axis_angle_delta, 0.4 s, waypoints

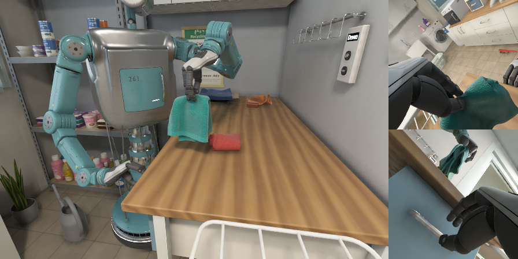R 463 -149 758, 70 56 -44, 34 28 90, 27, tips 15 26 124, 21 68 125, 4 68 126. L 532 1 1044, 4 -13 -99, -33 93 -14, 2, tips 17 -35 125, 22 -53 126, 3 -51 126. Base. Camera 1028 -331 1163, -77 53 -36, 57 82 -2

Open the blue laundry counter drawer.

right position: 2.6 2.1 -1.6; rotation: 0.52 0.85 -0.01 0.5; gripper: 2.7; thumb: 0.0 0.0 0.0; index: 0.0 0.0 0.0; middle: 0.0 0.0 0.0
left position: 0.0 0.0 0.0; gripper: 0.0; thumb: 0.3 -3.9 -1.9; index: -0.3 2.7 -1.4; middle: 0.2 1.4 -0.8
base: 0.0 0.0 0.0
